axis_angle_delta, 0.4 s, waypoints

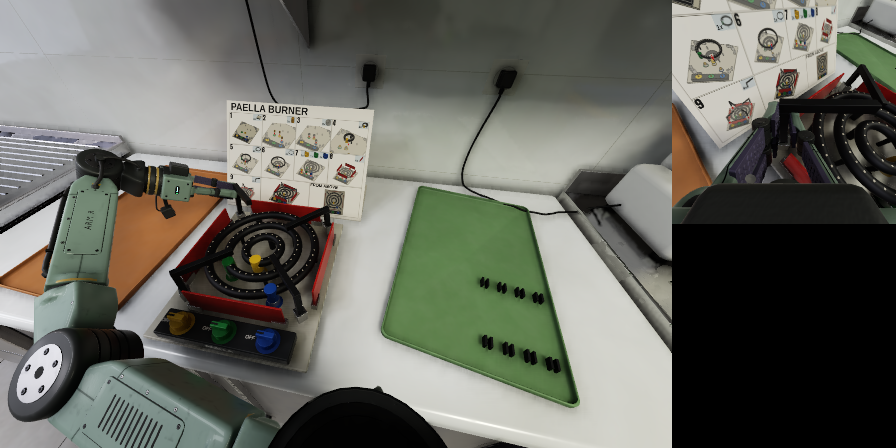R 705 397 108, 57 -65 -50, -68 -72 16, 11. Base. Head 11 43. Camera 237 16 490, 72 14 -68, 20 -98 0

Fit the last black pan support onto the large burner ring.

position: -1.2 0.0 -1.0; rotation: -0.04 -1.00 0.00 9.2; gripper: 0.0
base: 0.0 0.0 0.0
head: -0.2 0.0
